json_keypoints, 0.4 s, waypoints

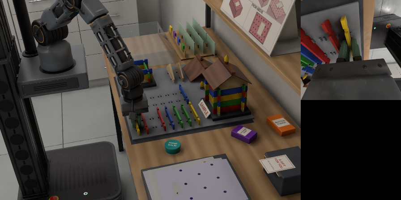R 335 -396 27, 0 -1 -100, -100 -1 0, 11. Base. Camera 224 -1614 890, 12 84 -53, 98 -18 -7
{"arm": {"points": [334.5, -395.4, 146.6, 350.3, -396.1, 26.7, 319.2, -396.4, 26.6]}, "base": [0.0, 0.0, 0.000]}

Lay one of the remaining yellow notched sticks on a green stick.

{"arm": {"points": [334.5, -395.5, 148.7, 344.8, -396.1, 28.7, 324.6, -396.3, 28.7]}, "base": [0.2, 0.0, 0.000]}
